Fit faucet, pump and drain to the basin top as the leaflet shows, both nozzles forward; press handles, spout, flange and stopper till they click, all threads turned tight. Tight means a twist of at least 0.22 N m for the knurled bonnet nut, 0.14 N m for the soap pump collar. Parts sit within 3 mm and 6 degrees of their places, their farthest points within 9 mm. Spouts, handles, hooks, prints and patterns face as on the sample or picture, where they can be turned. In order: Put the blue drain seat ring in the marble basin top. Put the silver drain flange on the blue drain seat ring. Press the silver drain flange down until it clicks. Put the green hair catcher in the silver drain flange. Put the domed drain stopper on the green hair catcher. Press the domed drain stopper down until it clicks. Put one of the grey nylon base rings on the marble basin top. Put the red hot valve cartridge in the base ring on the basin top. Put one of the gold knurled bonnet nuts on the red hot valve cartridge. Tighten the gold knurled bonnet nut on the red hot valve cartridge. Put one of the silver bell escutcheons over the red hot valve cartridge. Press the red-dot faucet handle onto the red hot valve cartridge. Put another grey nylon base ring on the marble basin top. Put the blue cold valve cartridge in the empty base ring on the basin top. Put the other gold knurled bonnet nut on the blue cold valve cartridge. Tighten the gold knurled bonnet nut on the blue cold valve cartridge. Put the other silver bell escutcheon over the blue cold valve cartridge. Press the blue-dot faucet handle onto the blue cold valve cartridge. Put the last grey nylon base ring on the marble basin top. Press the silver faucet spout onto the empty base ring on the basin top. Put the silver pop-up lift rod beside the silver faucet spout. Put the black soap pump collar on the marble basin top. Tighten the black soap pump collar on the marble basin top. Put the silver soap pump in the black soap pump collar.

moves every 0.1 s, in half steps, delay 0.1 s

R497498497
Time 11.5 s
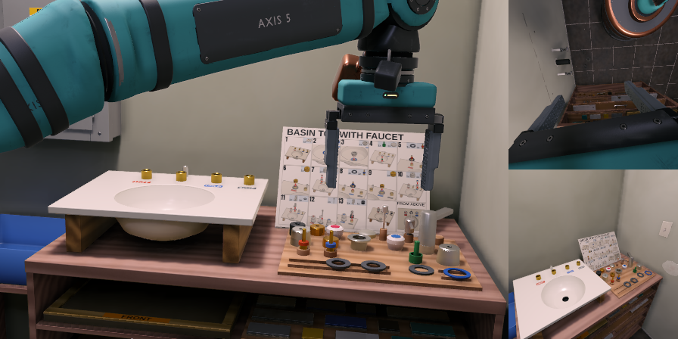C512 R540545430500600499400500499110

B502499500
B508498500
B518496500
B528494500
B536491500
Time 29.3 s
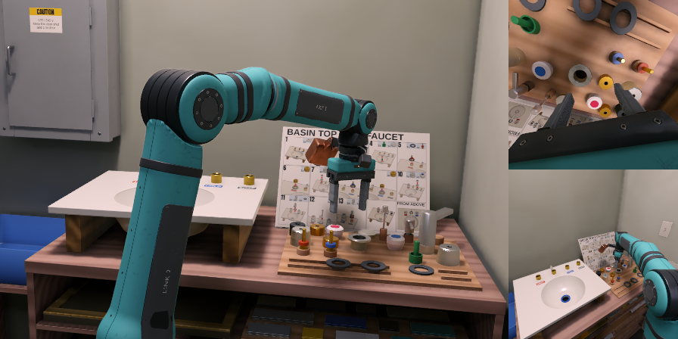C512 R565605601499600500408499460074

R523548497
R508526499
hold
R499502498
hold
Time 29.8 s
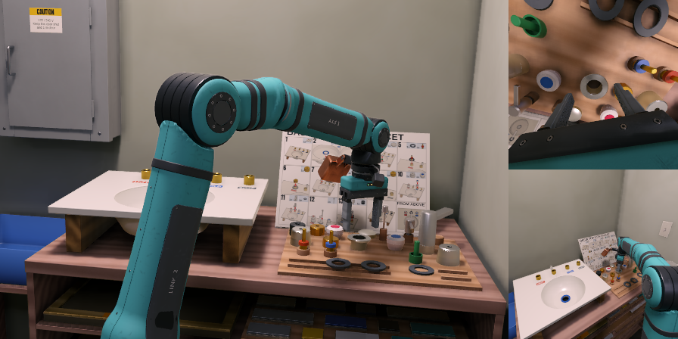C512 R570613601500600500408500460074

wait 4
R497496499
hold
hold
R496506500
R496516500
R496528500
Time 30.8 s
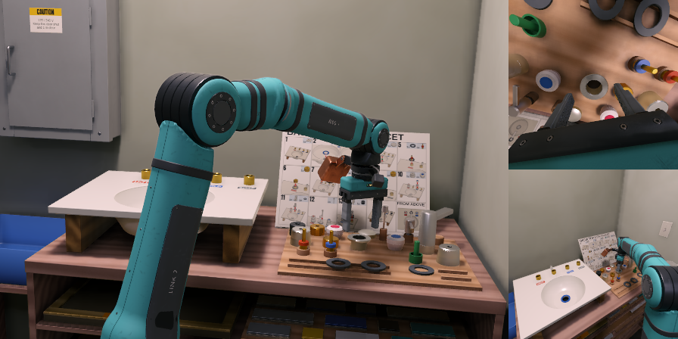C512 R570613601500600500408500460074

R497534499
R497530499
R497520499
R497510499
hold
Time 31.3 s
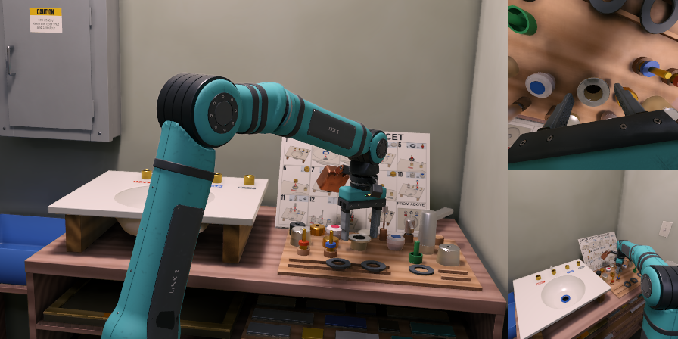C512 R569619601500600500408500460074

hold
R498498496500500500473
hold
hold
R499496498
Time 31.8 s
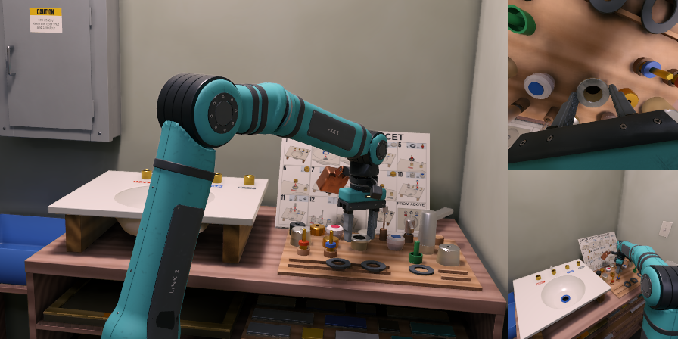C512 R569620601500600500408500460057

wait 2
R497482499
R495464498
R483430501
R464402502
R429386505
R395386506
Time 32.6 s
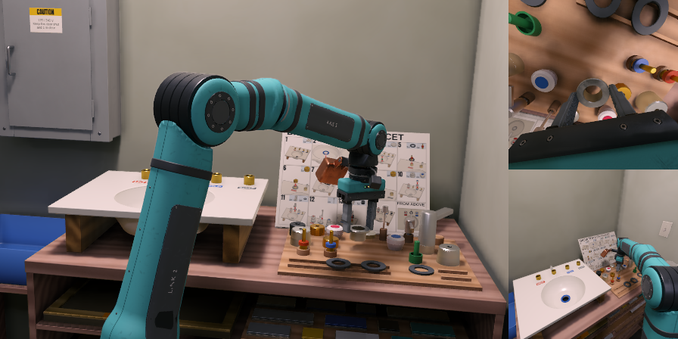C512 R568612601500600500408500460057

R366402510
R350418509
R340438511500500500500
R336450511
R332460512
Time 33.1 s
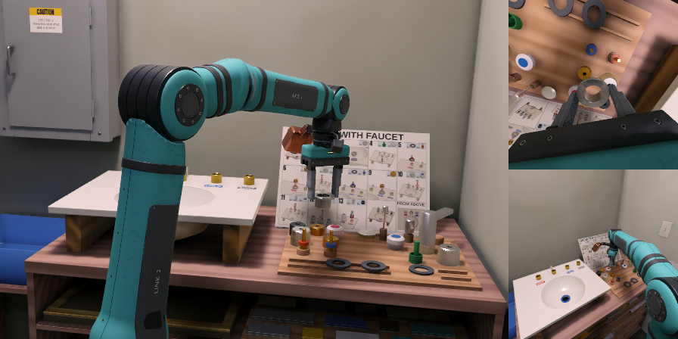C512 R542593603500600500408500460057

R330468513
R329474514
R328478512
R328484512
R328490512
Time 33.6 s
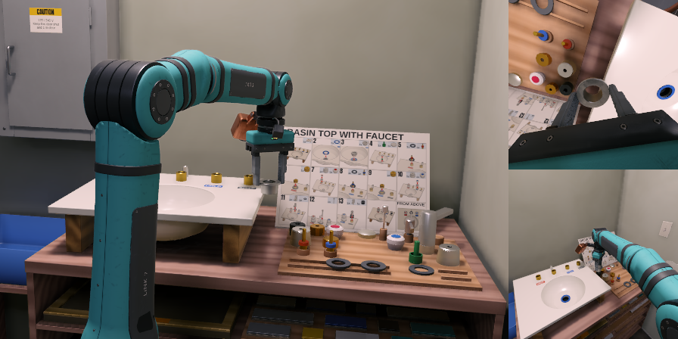C512 R509587606501600500408501460057

R326498513
R329506514
R330520513
R334536512
R347560511
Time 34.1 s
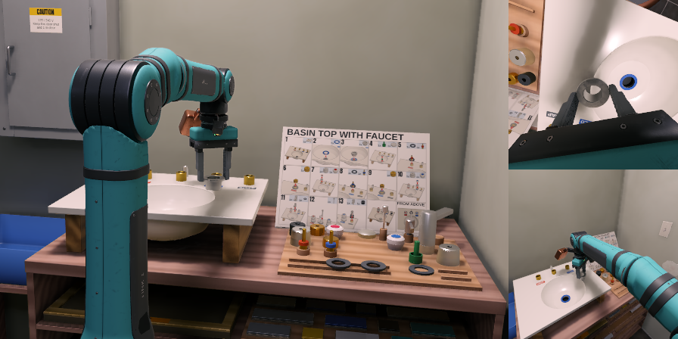C512 R471587609501600500408501460057

R366582510
R402594508
R435594505
R466578501
R485556500
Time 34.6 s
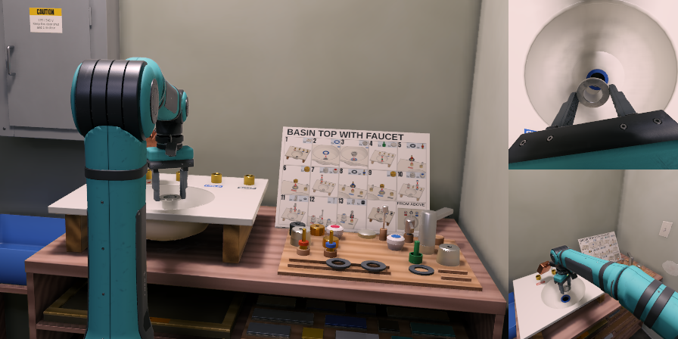C512 R449602611501600500408501460057

hold
R499512498
hold
hold
hold
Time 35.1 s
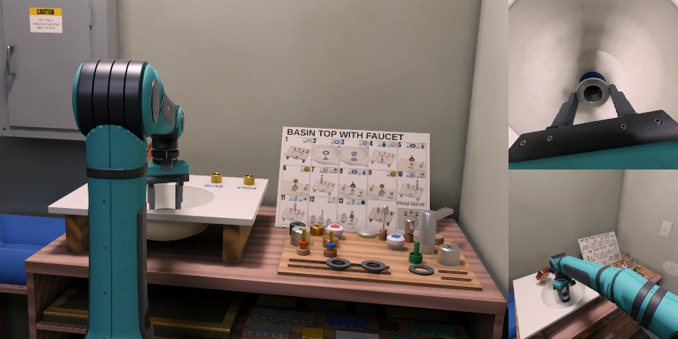C512 R447609611500600500408500460057

hold
hold
hold
R502496499
hold
hold
R501498497
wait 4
R499500498
R499502498
R499506498
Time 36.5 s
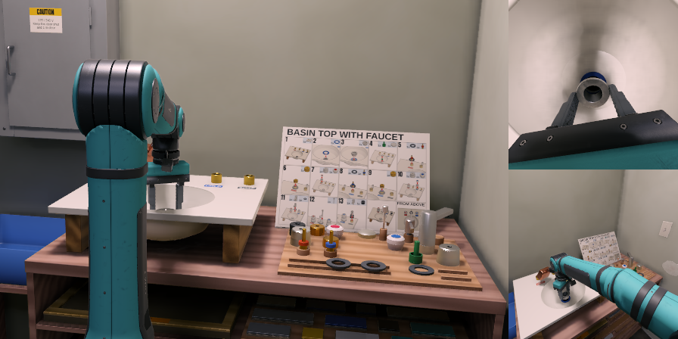C512 R447610611500600500408500460057

R500506500
R500508500
R499510498
R499512498
R501512497
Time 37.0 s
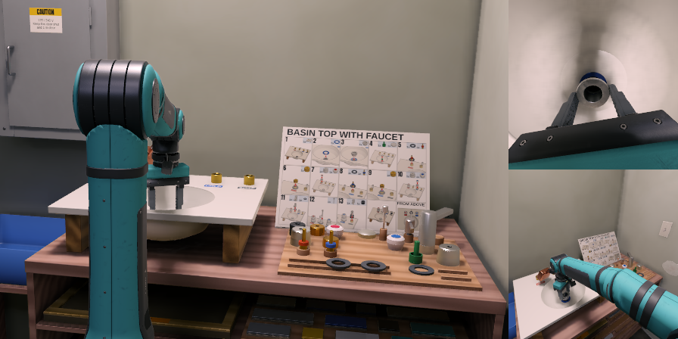C512 R447611612500600500408500460057

R501512497
R501512497
R499512498
R499512498
R500516500
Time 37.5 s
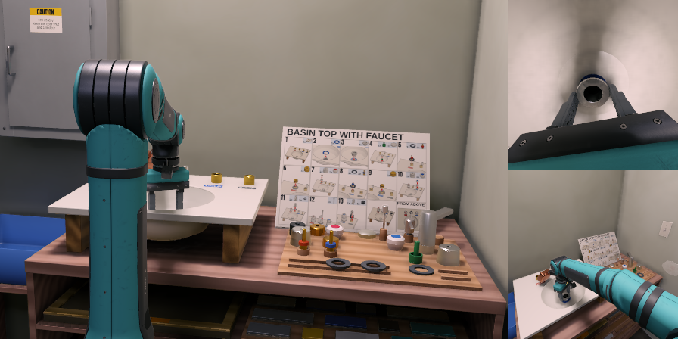C512 R447614611500600500408500460057

R502498499
hold
hold
R501490497
hold
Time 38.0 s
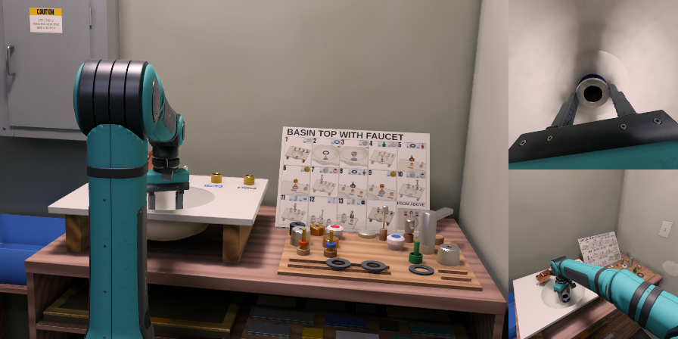C512 R447614611500600500408500460057

hold
R501496497500510500500
R501498497500524500500
R499500498500538500500
R499502498499546498500
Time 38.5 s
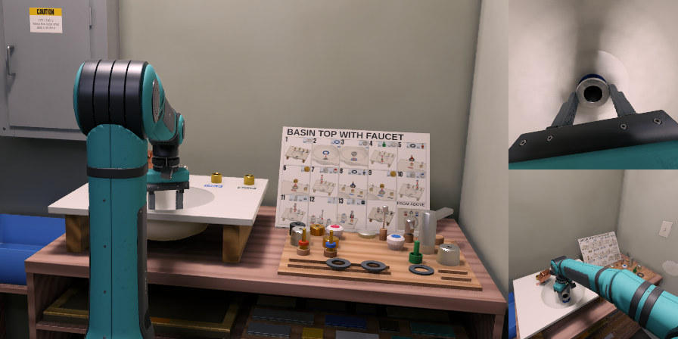C512 R447614611500600500407500464057

R499506498499540498500
R499508498
R501508497
R501508497
R501508497500502500500
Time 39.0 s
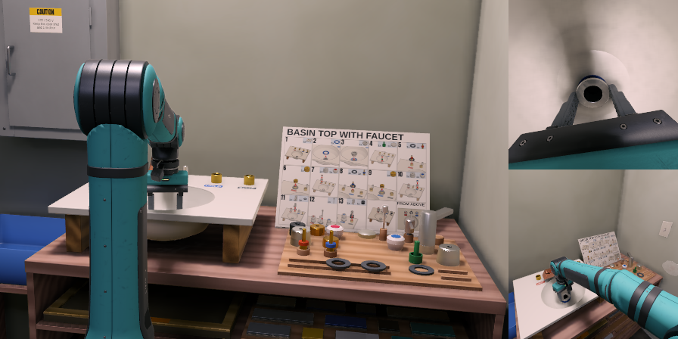C512 R447616611500600500401500487057

R499510498
R499508498
hold
hold
hold
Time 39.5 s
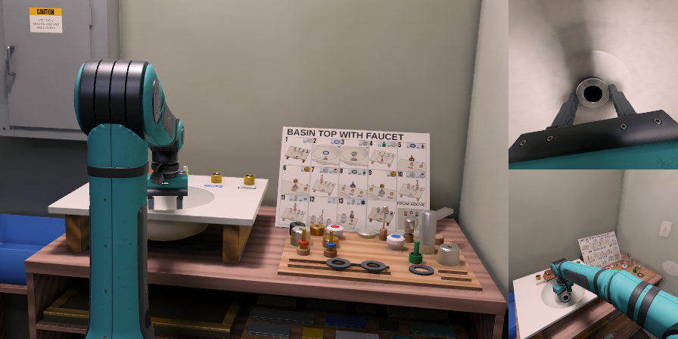C512 R447618611500600500401500488057

hold
R502498499501500502510
hold
R501492497
R501486497
R501482497
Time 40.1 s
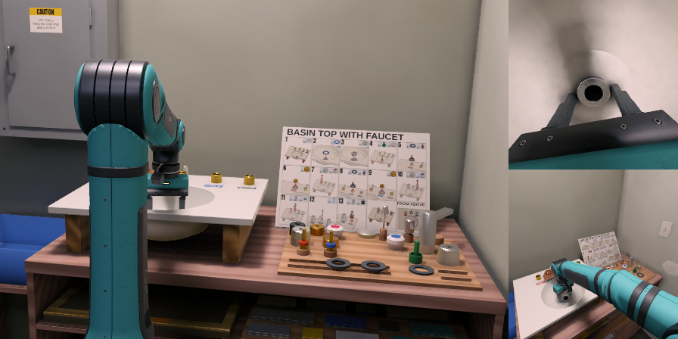C512 R447618611500600500401500488067

R501482497
hold
hold
hold
R499496498500498500470
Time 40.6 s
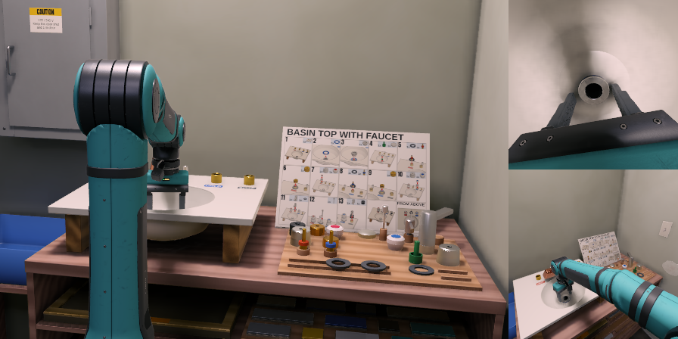C512 R447615611500600500401500488067

hold
hold
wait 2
R502504499
R502512499
R500518500
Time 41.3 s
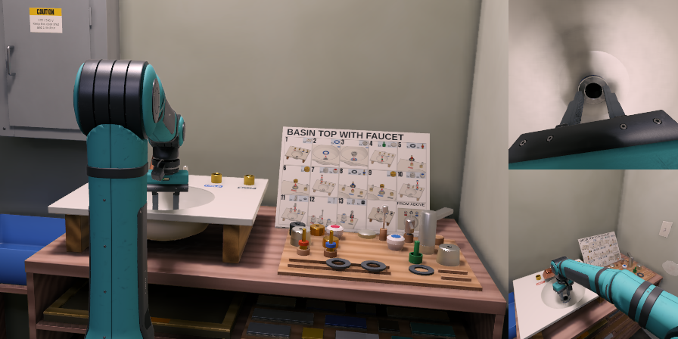C512 R447615611500600500401500487037

R499522498
R499520498
R499526498
R499526498
R499528498
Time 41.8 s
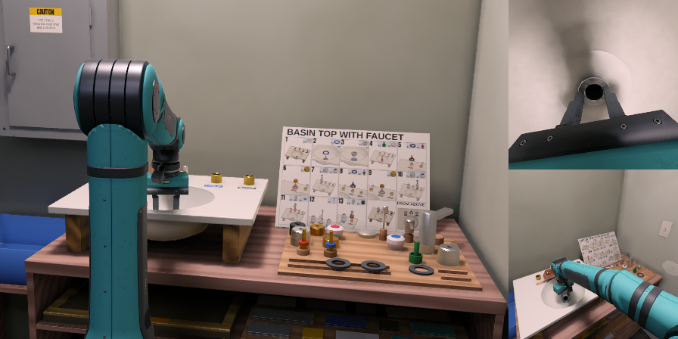C512 R448617611500600500401500487037

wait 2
R499514498
R499494498
R507458497
R519418494
R552384485
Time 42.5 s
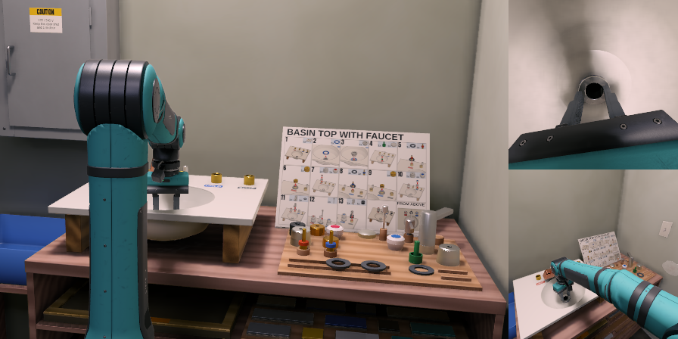C512 R448615612500600500401500487037

R586380478
R620398472
R642422468500498500492
R654448465
R662464464
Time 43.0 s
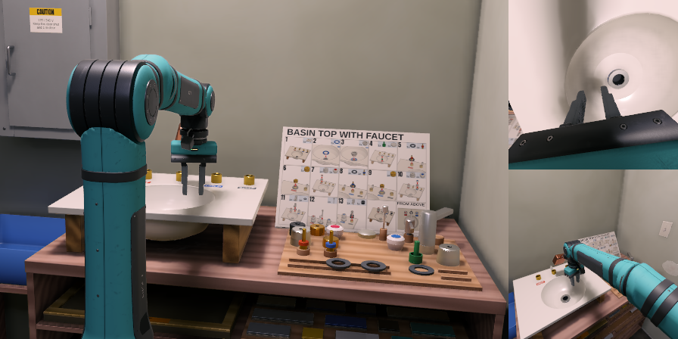C512 R471593606499600500401499486029

R666478462501498497500
R667486464501498497500
R668496462501496497500
R666502462
R668508462
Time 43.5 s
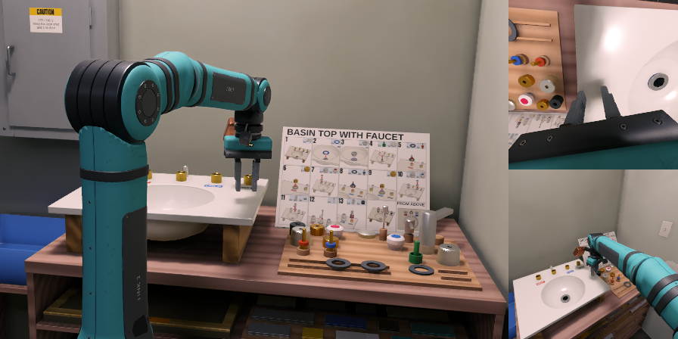C512 R501590600499600501401499485029

R667510464499498498500
R669512463
R666516462499498498500
R666516462499498498500
R666516462
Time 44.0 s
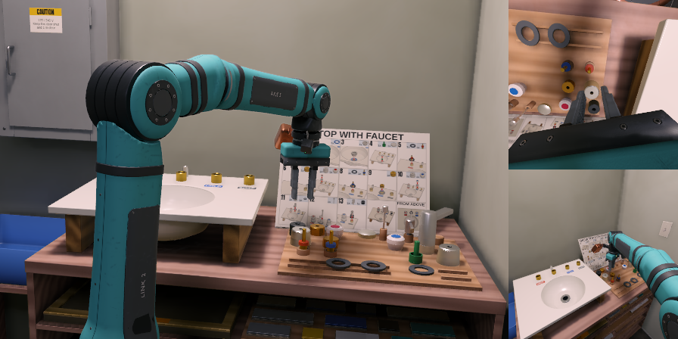C512 R535593593499600501401499484029

R667514464498496496500
R667516464
R666516462
R666516462499498498500
R662520462
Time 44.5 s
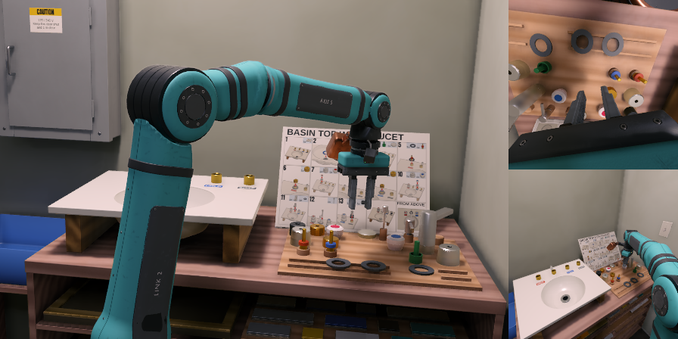C512 R572596585499600500402499482029

R654526465
R631538470499498498500
R603546477
R565546484
R533538491
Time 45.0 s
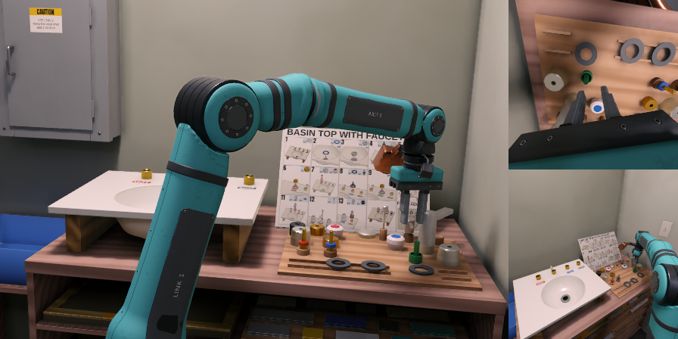C512 R597603580499600500402499481029

R511522495
hold
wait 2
R499498498
hold
R499504498
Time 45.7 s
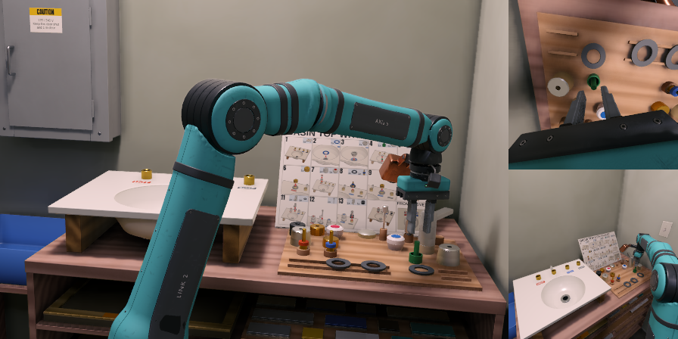C512 R600607579500600500402500481029

R497514499
R497528499
R497542499
R499542498
R499536498
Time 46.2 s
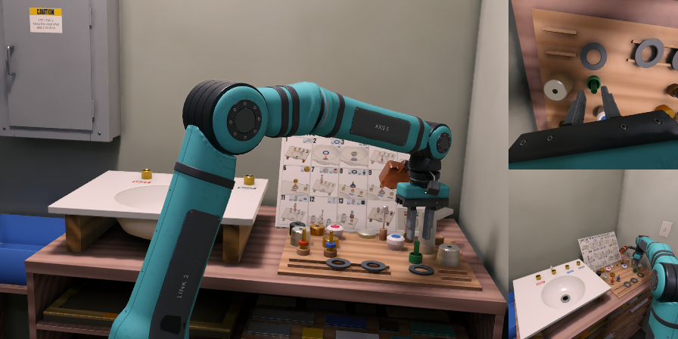C512 R600613579500600500402500481029

R499522498
hold
hold
hold
R497496499500500500479
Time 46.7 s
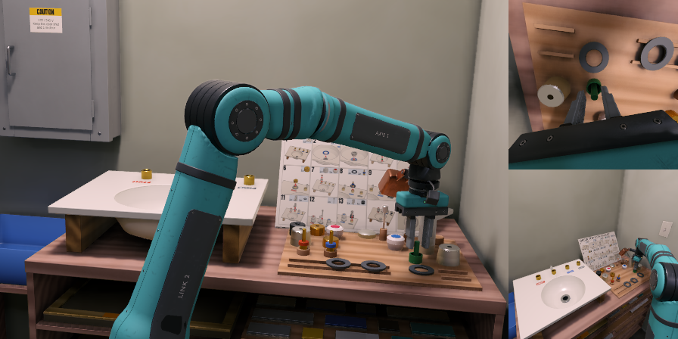C512 R600617579500600500402500481029

hold
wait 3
R499498498502500499496
R499498498502500499504
hold
hold
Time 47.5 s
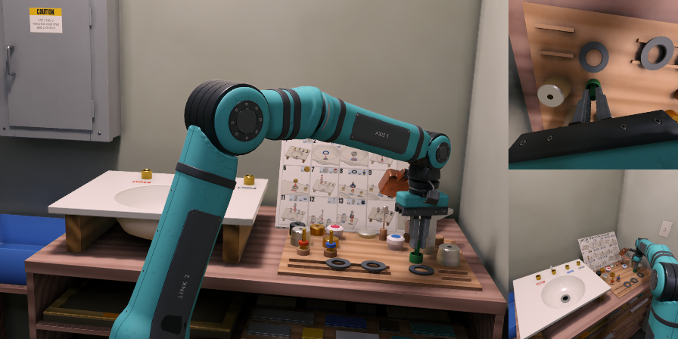C512 R600617579500600500402500481011

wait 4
R497496497
hold
hold
R497482499
R494464500
R479434502
R459410506
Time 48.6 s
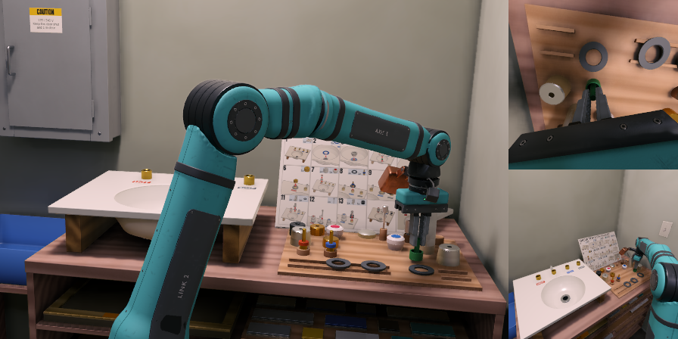C512 R599614579500600500402500481011

R432400513500498500500
R404408518
R382424522
R370438525
R364452526
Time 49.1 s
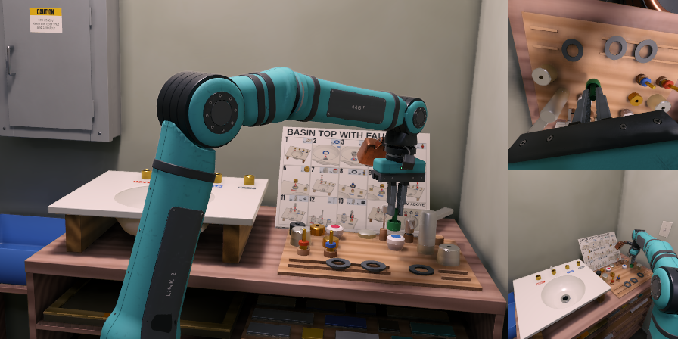C512 R580595583500600500402500480011

R362462526
R358470528
R358474528
R356476529501498502500
R356478529
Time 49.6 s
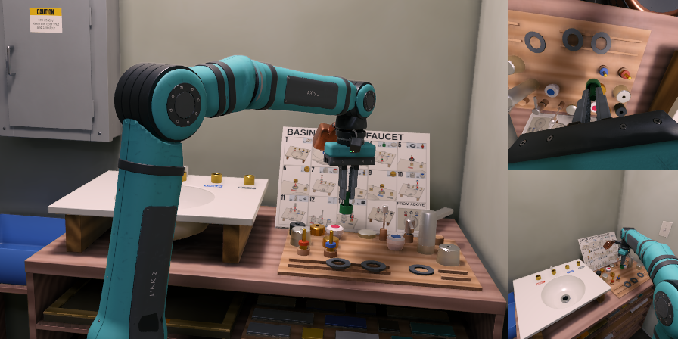C512 R555590589500600500402500480011

R356480529
R356480529
R358480528
R358480528500498500500
R356480529
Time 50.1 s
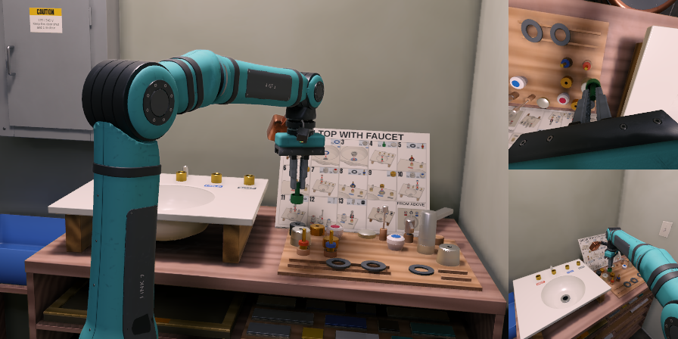C512 R523586595500600500402500479011

R356482529
R354484529
R356488529
R356492529
R356498529
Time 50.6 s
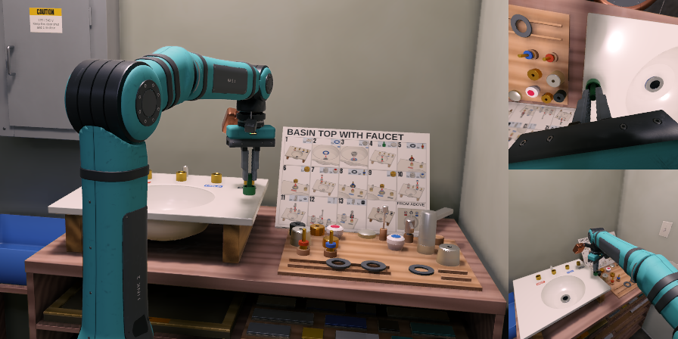C512 R497583601501600500402501478011

R356502529501498502500
R356510529
R359520530
R361532529
R369552528
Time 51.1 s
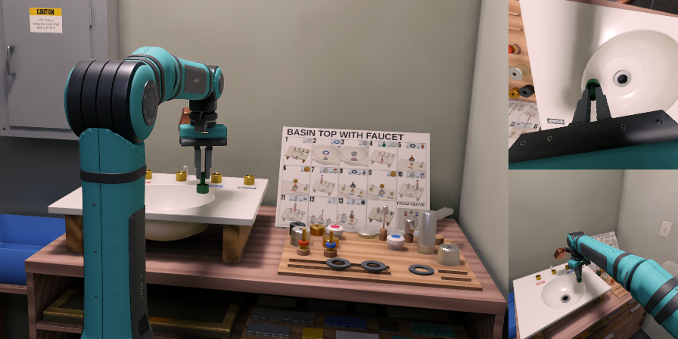C512 R468585607501600500403501477011

R382568524
R411582519
R438586512
R466572505
R486552502
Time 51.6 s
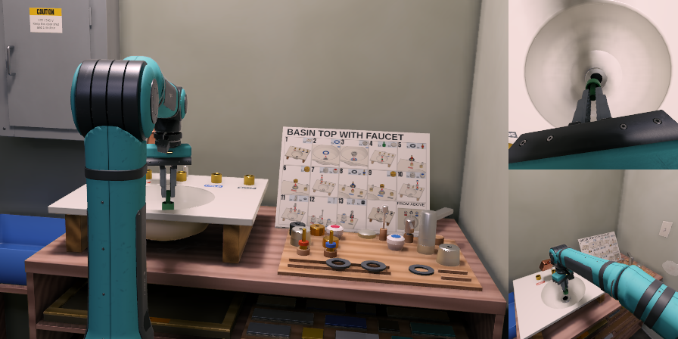C512 R448600611500600500403500477011

R496528500
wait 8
R501498497
hold
hold
hold
